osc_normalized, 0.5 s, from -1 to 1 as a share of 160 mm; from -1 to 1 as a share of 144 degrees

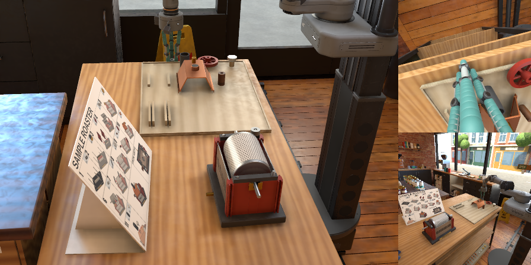R 638 -261 19, -1 1 -100, -87 -48 0, 25. Base. Camera 741 1651 877, -10 -83 -54, -99 11 2

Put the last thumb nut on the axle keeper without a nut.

[-0.001, 0.001, 0.043, 0.000, 0.000, 0.000, 0.75, 0.000, 0.000, 0.000]
